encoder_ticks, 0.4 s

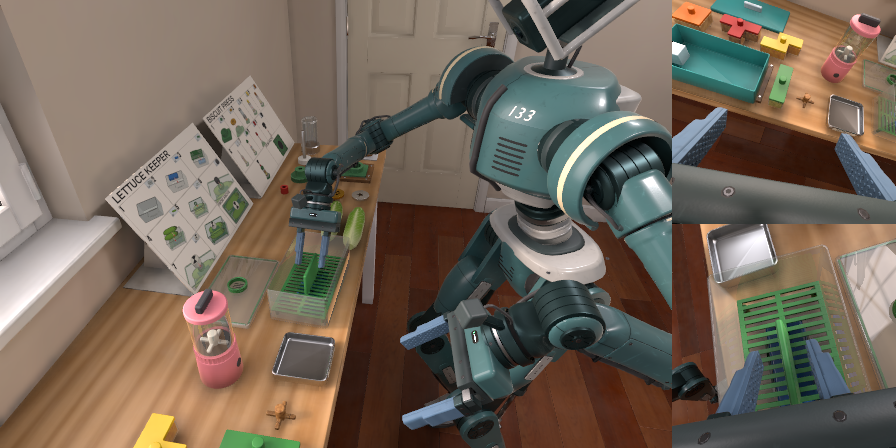R joints 42 38 -54 103 -118 65 -12, 488 -85 95, 27 50 -82, 88 -48 0, 45. L joints -16 56 31 126 -108 67 -2, 435 377 252, 72 -27 -64, -33 -94 2, 110. Torso joints 419. Base. Camera 616 717 761, -19 -80 -57, -97 24 -2
2524,2482,1431,3219,706,2782,1908,45,1869,2687,2405,3481,816,2813,2022,110,419,0,0,2048

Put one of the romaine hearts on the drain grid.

2589,2557,1444,3340,765,2948,1969,60,1869,2687,2405,3481,816,2814,2022,110,419,0,0,2048
